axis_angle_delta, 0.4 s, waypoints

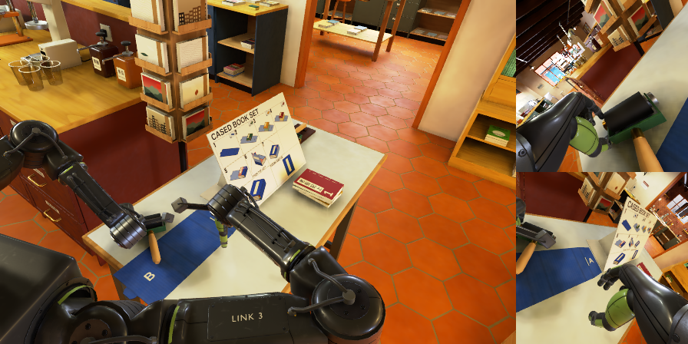R 417 -246 141, 0 0 -100, 96 27 0, 50, tips 15 14 124, 24 79 126, 6 80 126, -10 40 66, -22 40 59. L 440 69 23, 21 26 -94, -67 -66 -33, 21, tips 16 -22 124, 15 -71 125, 6 -43 74, -10 -40 65, -22 -39 57. Base. Camera -120 -442 778, 77 18 -61, 28 -96 7

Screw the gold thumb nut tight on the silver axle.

right position: 0.0 0.1 0.0; thumb: 0.0 0.0 0.0; middle: 0.0 0.0 0.0; ring: 0.0 0.0 0.0; little: 0.0 0.0 0.0
left position: 0.2 0.2 0.0; rotation: -0.77 0.63 0.00 18.2; gripper: 2.1; thumb: -0.1 0.0 0.1; index: 0.0 0.0 0.0; middle: 0.0 0.0 0.0; ring: 0.0 0.0 0.1; little: 0.0 0.0 0.2
base: 0.0 0.0 0.0
